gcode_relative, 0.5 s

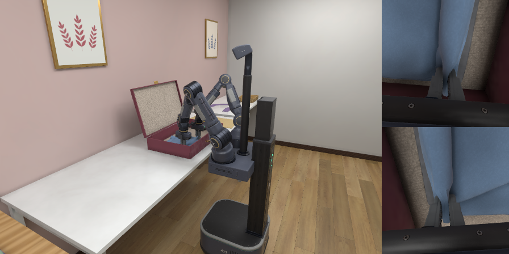R 384 -111 835, 6 0 -100, 100 -3 6, 10. L 393 108 836, 6 0 -100, -100 3 -6, 8. Base. Camera -436 1447 1501, 47 -83 -31, -87 -49 -2

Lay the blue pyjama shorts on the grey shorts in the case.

T1 G91 G1 X-9.0 Y0.5 Z0.8 A0.0 B2.1 C0.1 S47.5
T2 G91 G1 X-9.2 Y0.2 Z1.2 A0.1 B1.5 C-0.1 S47.7
